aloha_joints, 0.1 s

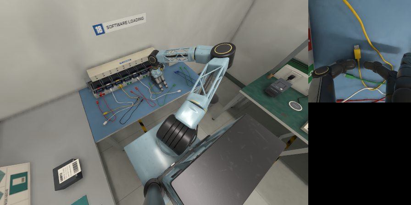R joints 75 76 73 109 -80 74 -156, 601 -281 812, -8 -1 -100, -99 -9 8, 17, tips 0 -21 158, 30 122 159, 0 19 160, -30 125 157. Torso joints 494. Base. Camera -3 163 1631, 44 -31 -85, -57 -82 0
[1.310, 1.326, 1.272, 1.903, -1.394, 1.284, -2.717, 0.11, 0.000, -0.021, 0.158, 0.030, 0.122, 0.159, 0.000, 0.019, 0.160, -0.030, 0.125, 0.157, 0.494, 0.000, 0.000, 0.000]

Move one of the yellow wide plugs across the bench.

[1.308, 1.330, 1.261, 1.902, -1.403, 1.273, -2.714, 0.11, 0.000, -0.021, 0.158, 0.030, 0.126, 0.156, 0.000, 0.020, 0.160, -0.030, 0.125, 0.157, 0.494, 0.000, 0.000, 0.000]
